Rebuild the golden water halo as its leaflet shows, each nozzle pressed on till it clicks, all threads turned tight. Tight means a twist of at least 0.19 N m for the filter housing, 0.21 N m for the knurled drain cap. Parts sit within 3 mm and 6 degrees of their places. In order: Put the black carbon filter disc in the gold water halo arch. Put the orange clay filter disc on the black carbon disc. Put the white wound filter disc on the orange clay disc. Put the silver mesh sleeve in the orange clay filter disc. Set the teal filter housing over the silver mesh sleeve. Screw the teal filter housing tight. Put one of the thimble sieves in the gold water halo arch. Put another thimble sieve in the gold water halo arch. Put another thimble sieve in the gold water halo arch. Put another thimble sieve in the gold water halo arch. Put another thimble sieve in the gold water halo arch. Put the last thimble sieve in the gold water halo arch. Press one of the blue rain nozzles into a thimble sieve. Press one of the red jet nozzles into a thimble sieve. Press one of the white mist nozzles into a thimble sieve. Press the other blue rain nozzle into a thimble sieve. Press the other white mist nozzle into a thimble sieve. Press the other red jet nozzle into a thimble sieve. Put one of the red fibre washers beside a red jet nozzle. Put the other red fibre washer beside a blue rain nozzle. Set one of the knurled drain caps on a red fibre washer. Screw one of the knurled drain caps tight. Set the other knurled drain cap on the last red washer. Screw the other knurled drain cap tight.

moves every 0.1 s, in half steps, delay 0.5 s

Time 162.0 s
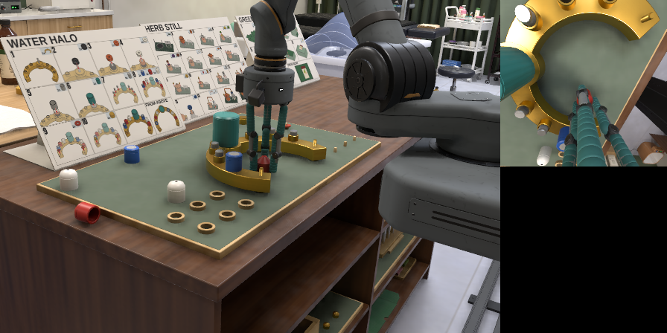C520 R515594513499600499590501543031e535475481

R454484486508468509500
R454484486510466510500
R455484485511466512500
R458486487510470510500
R465492489508474509500
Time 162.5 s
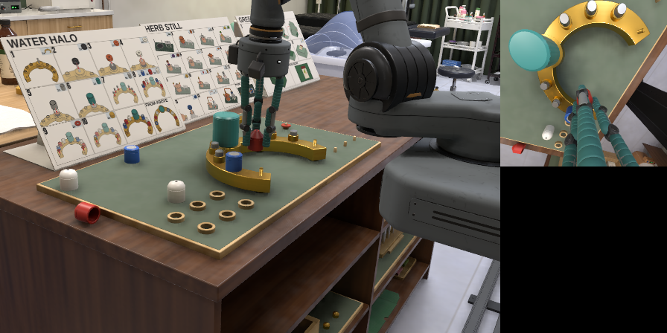C520 R509580512495600504582502557031e539469471

R478510494505484506500
R490524498503494503500
R497522500500498500500
R500512500
R501506499
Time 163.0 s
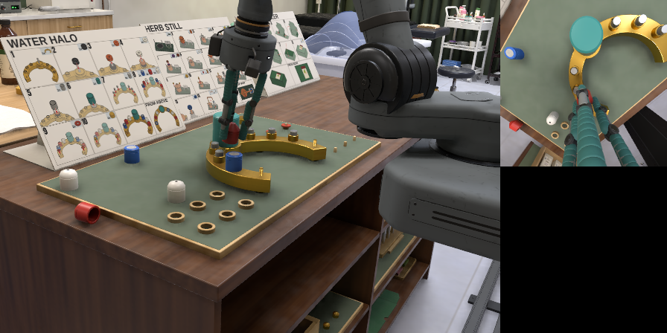C520 R496576508484598510561502580031e539467465

R501502499
R500500500
hold
hold
R500508500
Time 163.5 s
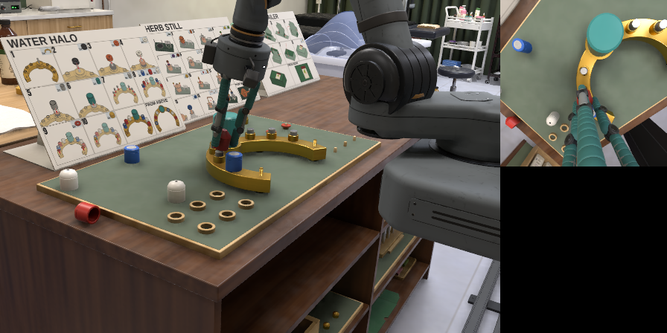C520 R493580507481598511554501584031e537468466

R500514500
R499516501
R500512500
R500510500
R499506501
R497502503
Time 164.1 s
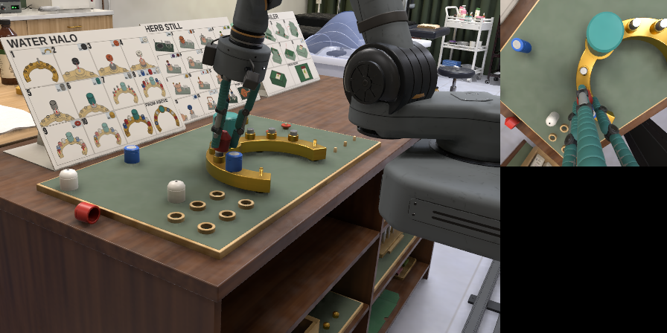C520 R493580507481598511554501584031e536468466

R496500504
R494502503
R496502501499500499500
R494502503493498493500
R494504503489498486500
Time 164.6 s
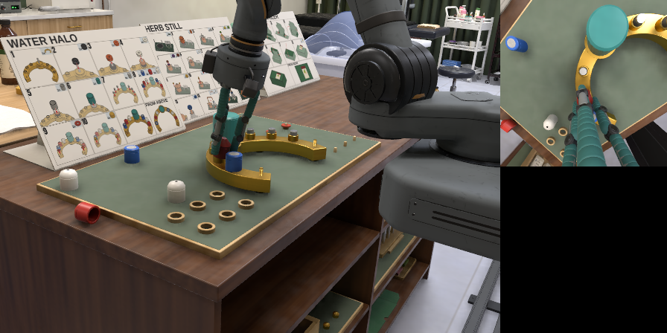C520 R493584507481598511554501584031e535470468

R494506503486500480500
R496506504488500478500
R497506503493500487500
hold
hold
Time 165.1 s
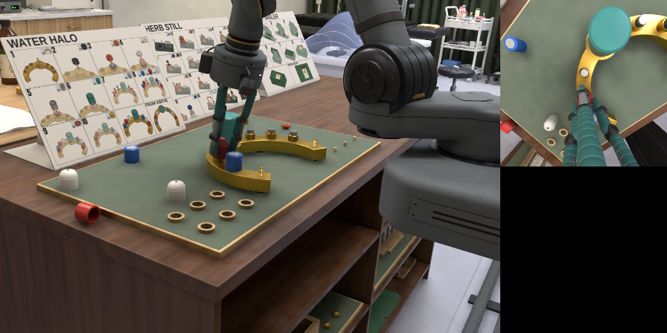C520 R492584507483598510554501584031e533471470

R500508500499500499500
R499512501
R500518500497500497500
R500516500
R500520500
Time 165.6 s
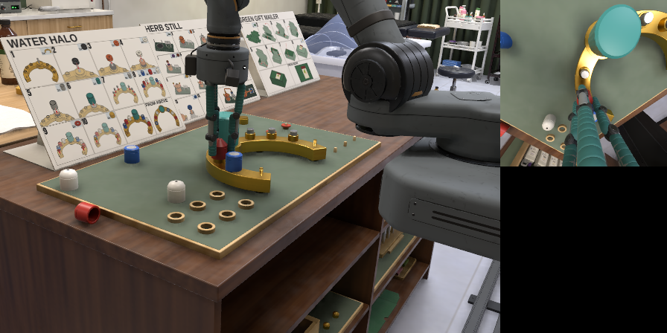C520 R492585508499600500554501584031e527475476

R500522500
hold
R500512500
R500508500
R500504500
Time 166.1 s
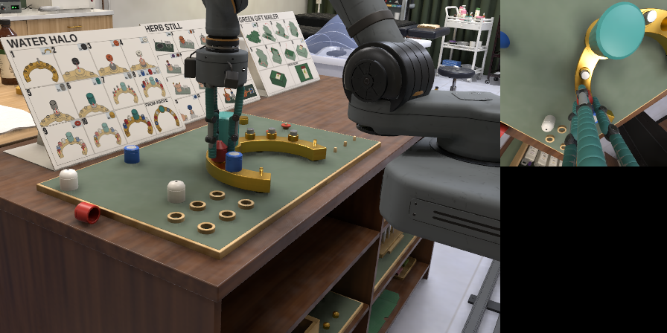C520 R492586508500600498554501584031e525476477

R500500500
R500498500
hold
hold
R500498500500500500510
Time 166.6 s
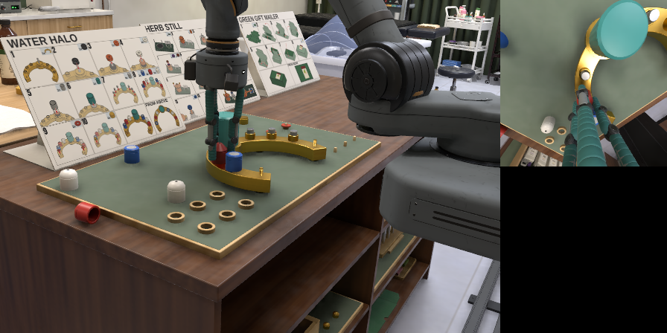C520 R492587508500600499554501584031e525476477

hold
hold
hold
hold
hold
R500490500
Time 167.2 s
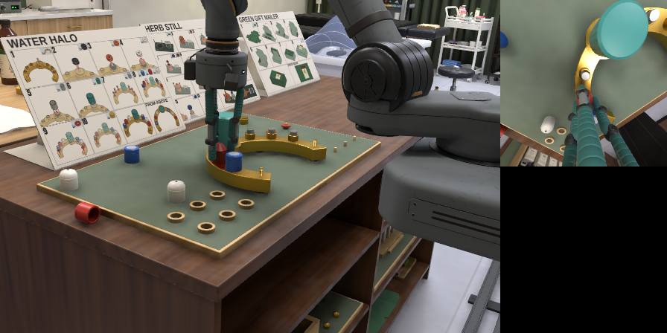C520 R492587508500600498554501584032e525476477

R500474500
R500458500
R500448500
R493458484500500500515
R476480457
R462506431
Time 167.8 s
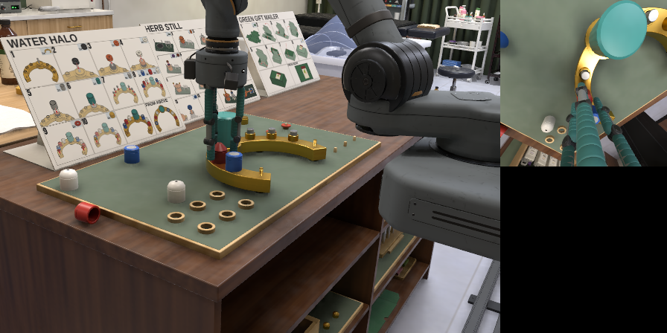C520 R491586508500600498554501584041e526476477

R453524415
R450532412e463518449
R451532417
R461528427
R470520445
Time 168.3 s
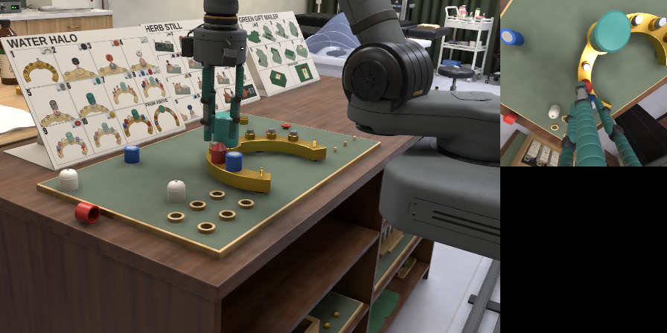C520 R489576504499600499554502584049e528472472

R480514464
R486508480
R493502490
hold
hold
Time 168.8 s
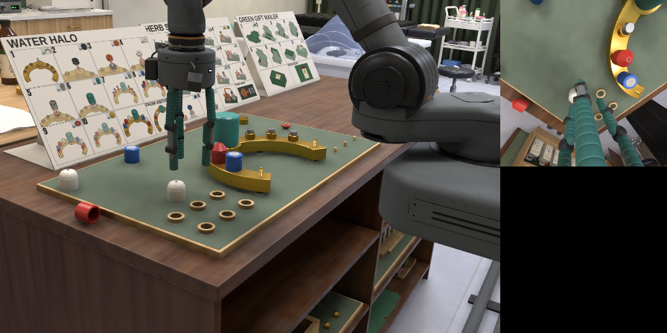C520 R477584481501600499554501584056e520476459

hold
R501514501
R501528501
R500536500
R500534500
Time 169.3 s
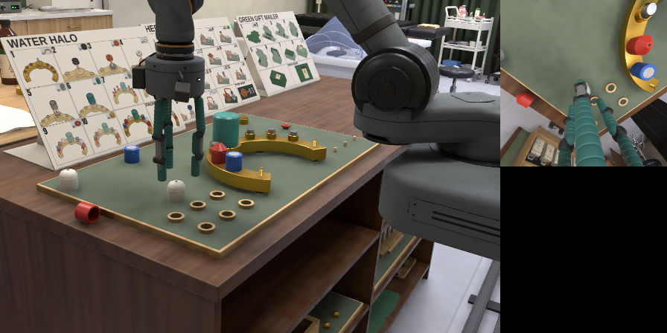C520 R474586476500600499554501584056e517477456

R501528499
R501522499
R500512500
hold
hold
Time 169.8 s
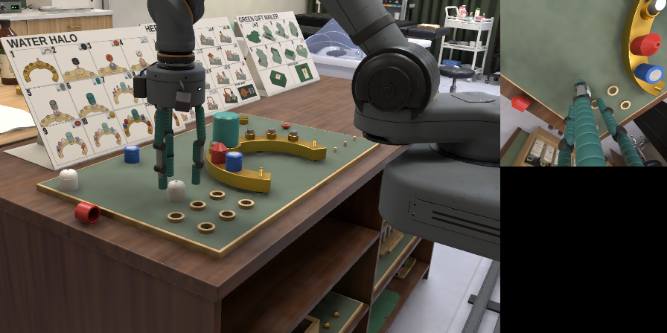C520 R474591476500600499554501584056e515479457

R500500500500500500469
hold
hold
hold
hold
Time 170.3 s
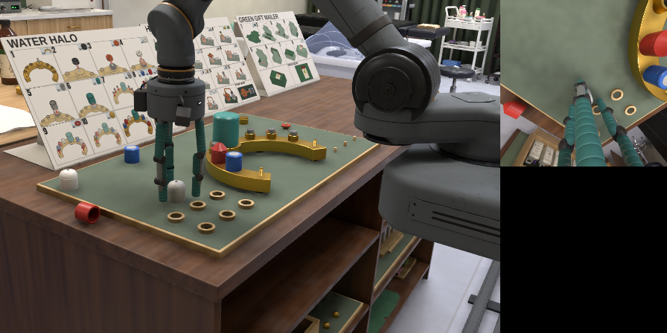C520 R474596476500600499554501584056e513481458

hold
hold
hold
R500500500500500500493
R500500500500500500504
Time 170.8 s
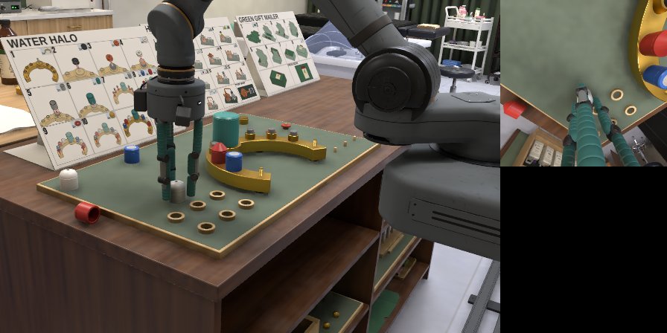C520 R474596476500600499554501584034e513481458

hold
hold
hold
hold
R500482500
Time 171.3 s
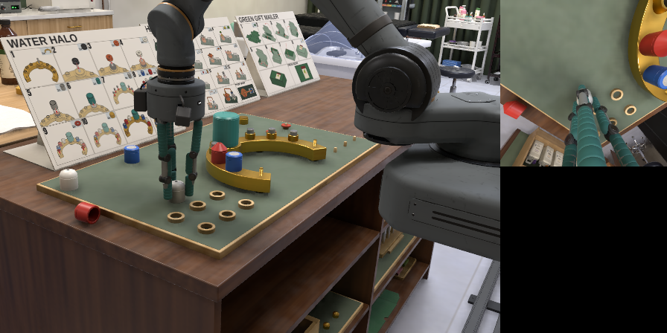C520 R474596476500600499554501584031e513481458

R500458500
R503430503
R507416510
R524424535503500500500
R541444563504498502500
R554468584504498502500
R560484592506498503500
R558492594507496504500
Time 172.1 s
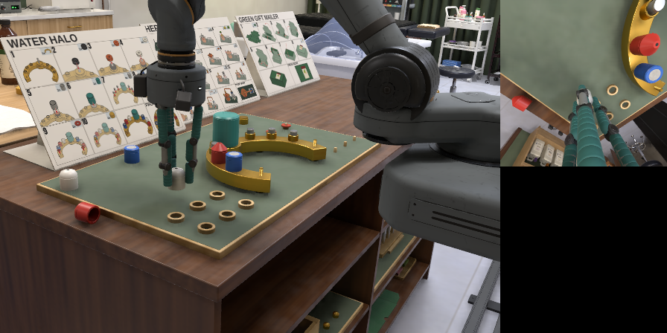C520 R474589476500600499554501584031e517477457

R560492592508496503500
R560490592507498502500
R560490592507498502500
R560490592508498503500
R560492592507498504500
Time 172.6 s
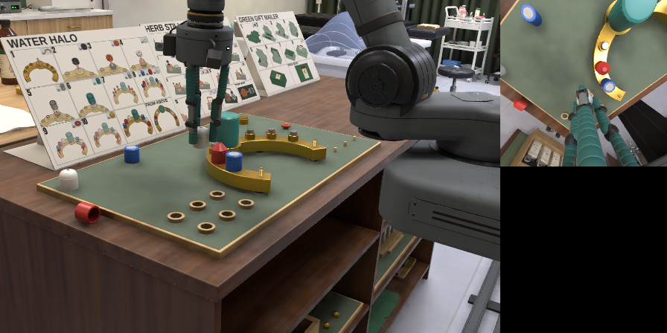C520 R485573494497600503553500585031e530470462

R560490592507496504500
R558490594507496504500e526504539
R558490594508498503500
R555496588508498503500
R545520571507498502500
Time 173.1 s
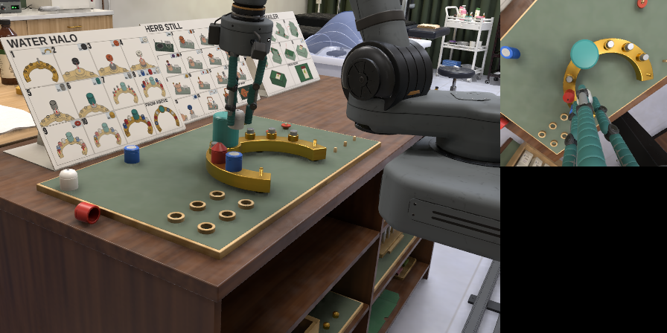C520 R501571519493599509550496586031e539468472

R533546549506500503500
R515550524504500502500
R503540506
R500526497
R500516497
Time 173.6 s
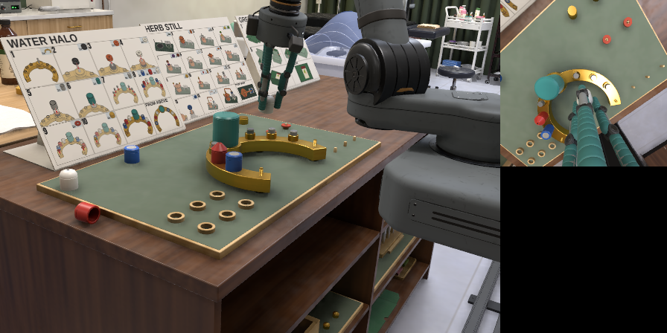C520 R517569544488598515548493588031e547469485

R499506499
hold
hold
hold
R497508500499500501500
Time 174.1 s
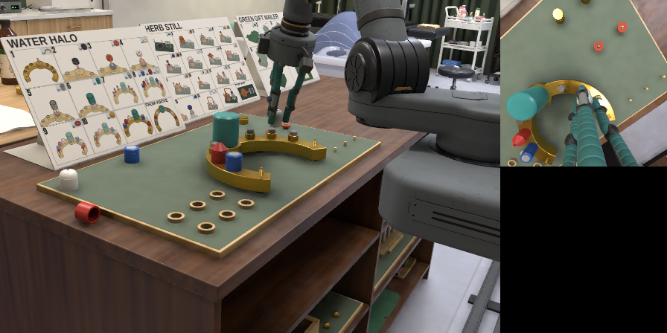C520 R522579551487598517547491588031e547472493

R496516501
R497516503
R499512501
R500508500
R500506500
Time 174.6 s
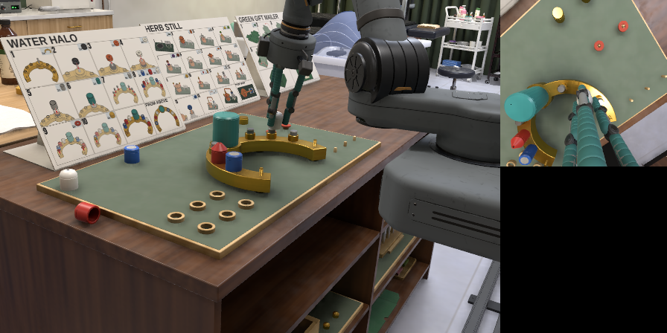C520 R521580551487598517547491588031e547472493

R497504503
R496502504
R496502504
R496502504
R496502504493498496500
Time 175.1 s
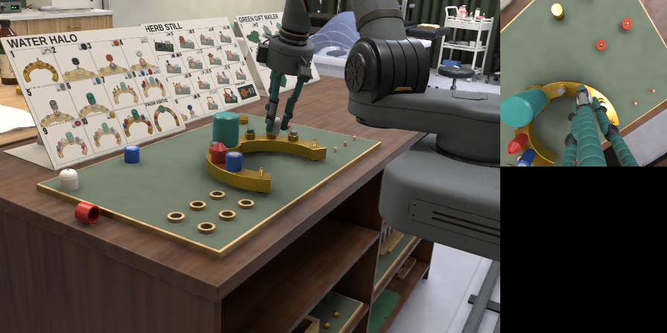C520 R521584551487598517547492588031e546474496

R496504507485498490500
R496506507481500485500
R496506504481500485500
R497506503487500493500
hold
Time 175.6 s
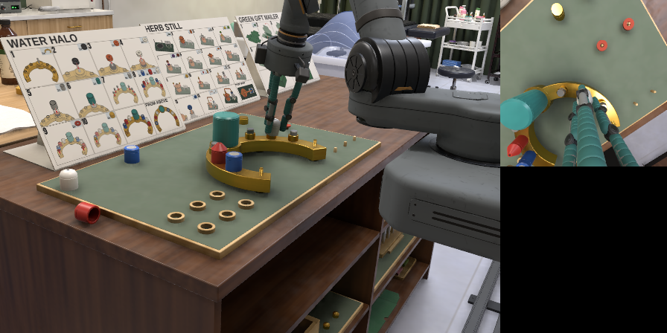C520 R520585552488598515547492588031e545474497

hold
R499508501499500499500
R499514501496500496500
R500518500
R500518500
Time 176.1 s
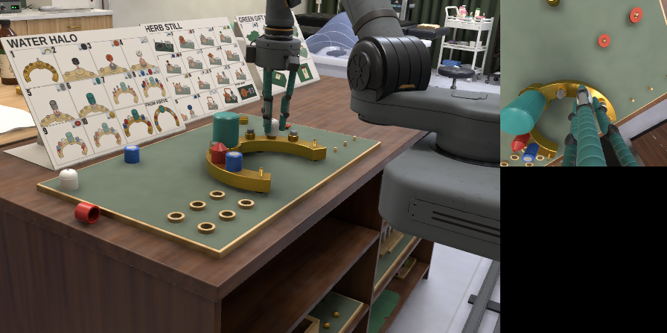C520 R520585553499600500546501589031e541480506

R500520500
R500522500
hold
hold
R500508500
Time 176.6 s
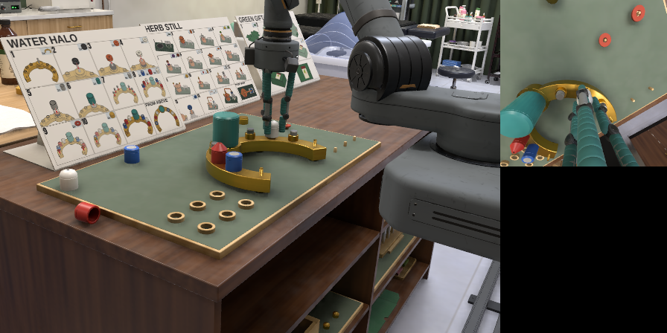C520 R520586553500600498546501589031e541481508

R500504500
R500502500
R500498500
hold
hold
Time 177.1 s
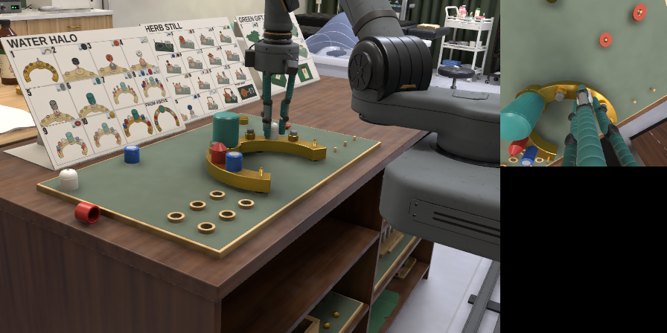C520 R520587553500600499546501589031e540482508

R500498500500500500511
hold
hold
hold
hold
